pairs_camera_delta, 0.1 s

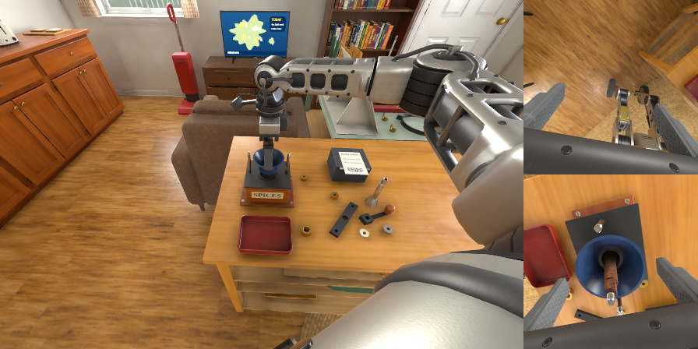R 20 -69 578, 0 70 72, 5 -72 70, 110. L -426 -6 176, 0 70 72, 89 -32 31, 110. Base. Head -27 46. Camera 548, 0 -70 -72

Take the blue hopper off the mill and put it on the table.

R: position x=+0 y=+14 z=+14 rotation rx=+0.1 ry=-0.2 rz=+0.0 | L: position x=+0 y=+0 z=+0 | base forward=+0 left=+0 turn_left=+0.0
